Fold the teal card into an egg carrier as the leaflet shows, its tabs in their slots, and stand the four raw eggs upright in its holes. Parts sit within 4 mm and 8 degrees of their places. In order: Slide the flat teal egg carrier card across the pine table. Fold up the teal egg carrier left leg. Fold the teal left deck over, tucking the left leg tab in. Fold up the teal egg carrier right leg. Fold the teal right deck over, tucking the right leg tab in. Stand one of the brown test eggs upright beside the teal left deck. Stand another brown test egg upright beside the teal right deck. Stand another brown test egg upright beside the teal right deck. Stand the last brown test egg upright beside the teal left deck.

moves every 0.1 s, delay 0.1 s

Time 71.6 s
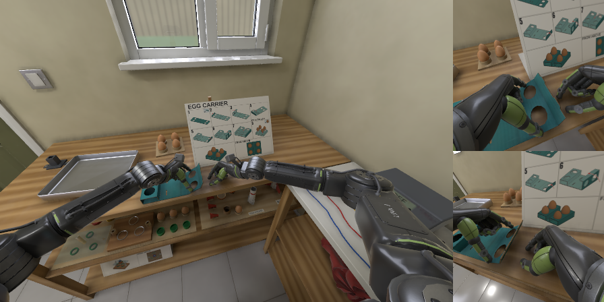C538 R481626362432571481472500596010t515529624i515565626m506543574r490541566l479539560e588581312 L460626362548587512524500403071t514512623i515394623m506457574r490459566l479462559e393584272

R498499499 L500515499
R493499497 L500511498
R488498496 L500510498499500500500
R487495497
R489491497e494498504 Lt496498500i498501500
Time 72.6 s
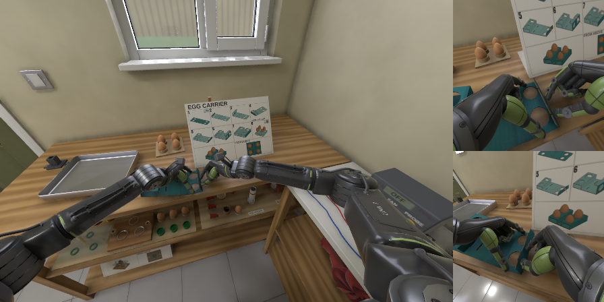C537 R471623360432571481473500596010t515529624i515564626m506543574r490541566l479539560e582583316 L460628363549586513524501403074t517514622i516394623m506457574r490459566l479462559e394586273

R487515495500500500500e489511500 Lt494495501i498504501
R493512497 Li498506502
R497508498t500499501 Lt495495501i499507502
Lt495494501i499508502
Rt498498501 Li499509502
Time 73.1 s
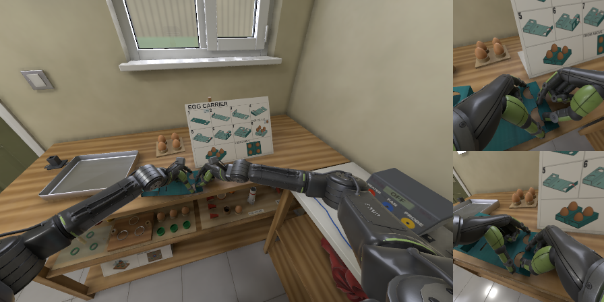C537 R467625359431570481473499596008t517531624i516563625m506543574r490541566l479539560e578586316 L461628364549586513524501403073t516514622i515394624m506457574r490459566l479462559e395586273

Lt494493501i499510502
Rt497497500i499502500 Lt493492501i499511503
Li499513503
R499505498 Lt493492502i499515504
R504499499t496497500 L500510498
R509494501 Lt494492502
R515494505t497497500i499501500 Lt495491502i499513503
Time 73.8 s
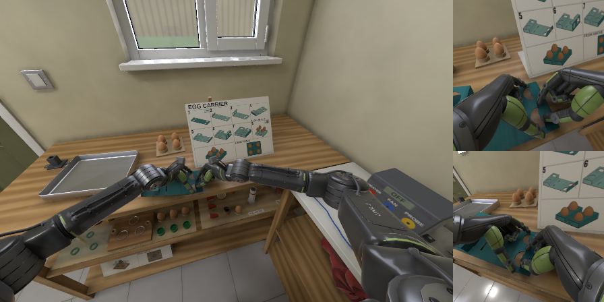C537 R468625359432570481473500596009t516530624i515564625m506543574r490541566l479539560e579585316 L461628364549586513524501403073t516515622i515396624m506457574r490459566l479462559e395586273

R518498507 L500508496
R516505508t500500501i500500501 L500501496t496490503
R511508508t502502500i500499500 L499492496t498488503i499512503
R505505504i500499500 L497484496t500488503m500500499l500499500
L490476496t501482504i500514503m500500497r500500497l500499498
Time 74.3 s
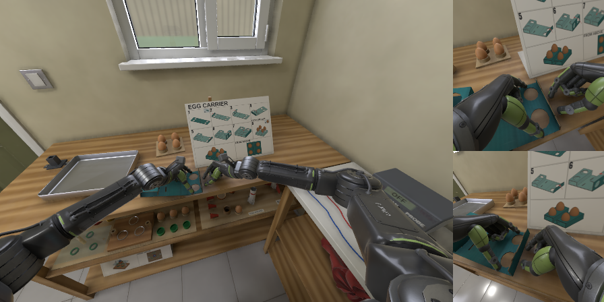C538 R475626362432571481473500596011t513528625i515565626m506543574r490541566l479539560e584583314 L461627362549587512524500403071t513513623i515398625m506457574r490459566l479462559e394585272

L477476492t501500500i500496499m500500499r500501500l500500499
L466479489m500500501l500500501
L470488491m500500502r500500502e482490485
L487495496e492494494
L498499499
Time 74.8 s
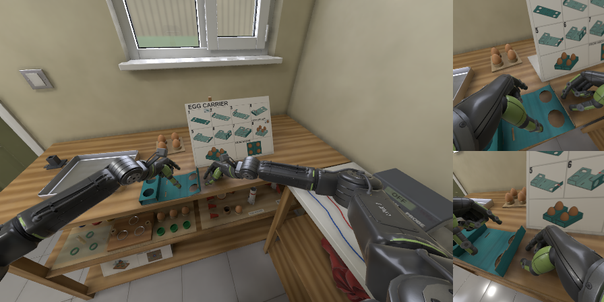C537 R476626363432571481473500596010t515529624i515564626m506543574r490541566l479539560e584583314 L449617359549587512525500403061t515505625i515402626m506457573r490460566l478461559e386580266

hold
L493498497
L477497493
R500499499 L464498490
L460498488
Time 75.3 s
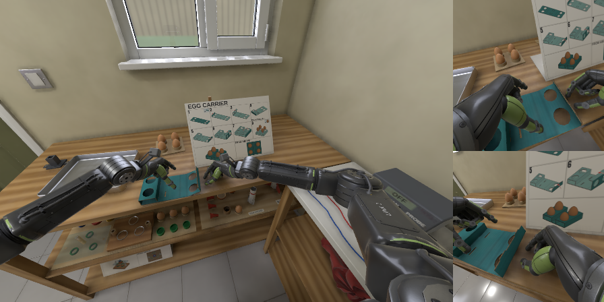C538 R476626363432571481473500596010t515529624i515564626m506543574r490541566l479539560e584583314 L443616358549587512525500403062t515506625i515401626m506457574r490460566l478461560e383578263

R500499500 L464498490
L471499492
L481499494
L491499497
hold
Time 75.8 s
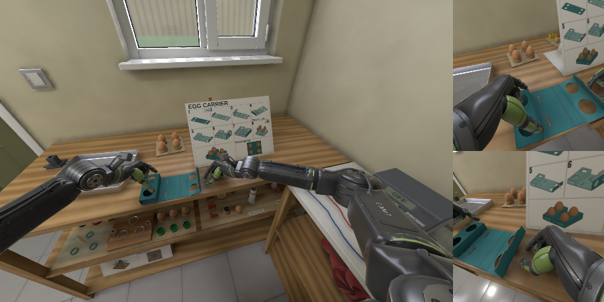C538 R476626363432571481473500596010t515529624i515564626m506543574r490541566l479539560e584583314 L426616354549586512524500403062t515506625i515401626m506457574r490460566l478461560e377577253

hold
hold
hold
L502505497500503501500
R500499498 L503512495500504501500e500501499
R496499492500502500500 L502516496500503500500
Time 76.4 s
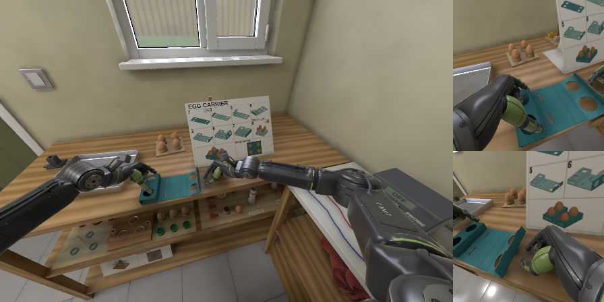C538 R476626363432571481473500596010t515529624i515564626m506543574r490541566l479539560e584583314 L426618353548587511522500402062t515506625i515401626m506457574r490460566l478461560e376577253

R491498486500504500500 L500515498
R487496487 L501512497
R485494492 L502512497t497498500
R486489496500501500500 Lt496499500i499500500
R488485497 Lt495498500
